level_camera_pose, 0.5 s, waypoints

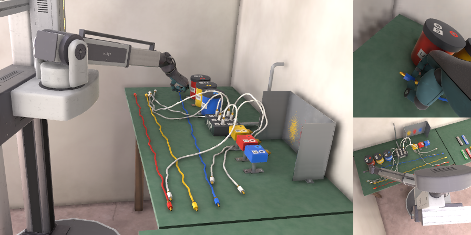R 52 697 2062, -9 96 26, 99 7 9, 0, tips 18 36 105, 19 58 104, 7 32 76, -8 29 69, -17 30 60. Base. Camera 1518, 2 38 93, 100 -5 0
R513674766491596526599507509000t500500500i500500500m500500500r500500500l500500500 B500500500

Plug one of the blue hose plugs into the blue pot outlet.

R513672765491596526599507510000t500503498i501497498m500500497r499500496l500501499 B501501500
